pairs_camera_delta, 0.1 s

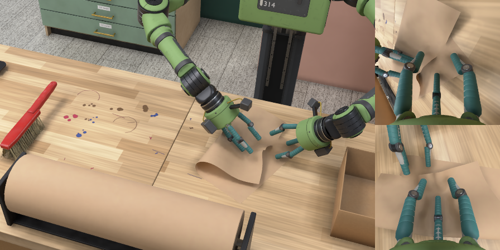R 169 53 1416, 65 73 23, -12 39 -91, 51. L 261 53 1442, -59 26 77, 78 -6 62, 63. Camera 1021, 2 -74 -67

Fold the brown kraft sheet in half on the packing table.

R: position x=+0 y=+1 z=+0 rotation rx=+0.1 ry=+0.0 rz=+0.0 | L: position x=-2 y=-17 z=+24 rotation rx=+0.6 ry=-4.3 rz=-4.2 grip=+1
